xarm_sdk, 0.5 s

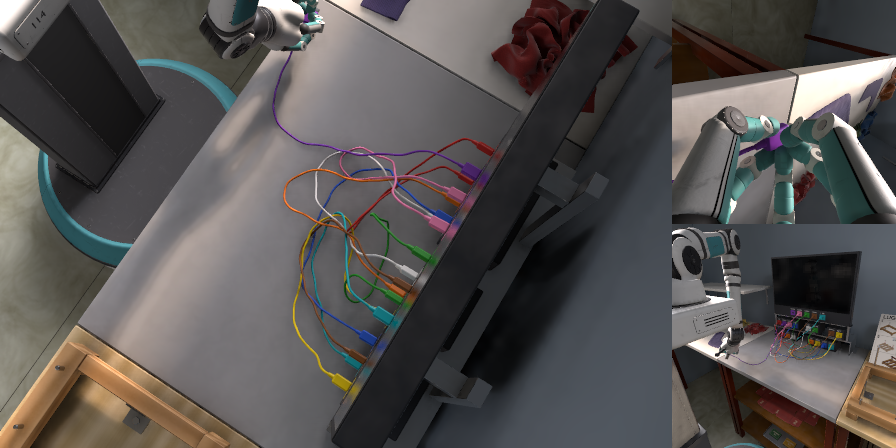R 349 312 56, 15 70 -70, 70 43 57, 11, tips 0 -21 145, 9 -5 139, 7 8 140, -6 8 139, -20 4 143. Base. Camera 748 -245 1274, -11 19 -98, 85 53 1
arm.set_servo_cartesian([348.8, 311.9, 56.1, 141.0, -25.3, 140.4])
arm.set_gripper_position(60)
arm.move_thumb(0.0, -20.7, 145.1)
arm.move_index(8.9, -4.5, 139.1)
arm.move_middle(6.6, 8.1, 140.0)
arm.move_ring(-5.8, 7.6, 139.1)
arm.move_little(-19.8, 3.8, 142.9)
base.move(0.0, 0.0, 0.0)

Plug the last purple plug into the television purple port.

arm.set_servo_cartesian([376.5, 274.1, 134.0, 141.2, -28.4, 123.6])
arm.set_gripper_position(0)
arm.move_thumb(0.0, -10.6, 139.5)
arm.move_index(7.0, -2.5, 137.4)
arm.move_middle(3.9, 5.3, 137.8)
arm.move_ring(-3.6, 5.1, 137.1)
arm.move_little(-4.7, -2.5, 136.4)
base.move(0.1, 0.0, 0.0)
